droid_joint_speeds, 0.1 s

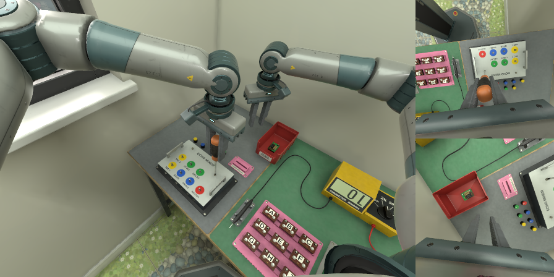R joints 84 51 -87 102 -94 89 -128, 605 -312 123, 0 0 -100, 1 100 0, 30. L joints 103 1 -101 107 -80 76 -131, 453 -112 180, 0 0 -100, 81 59 0, 29. Torso joints 706. Base. Head -12 49. Camera 132 -18 629, 64 -13 -75, -21 -98 0

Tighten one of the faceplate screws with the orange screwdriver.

[0.00, 0.01, 0.00, 0.02, 0.00, 0.00, 0.01, 0.77, 0.10, 0.00, -0.05, 0.02, 0.08, -0.07, 1.52, 1.00, 0.001, 0.000, 0.000, 0.00, 0.00, 0.00]
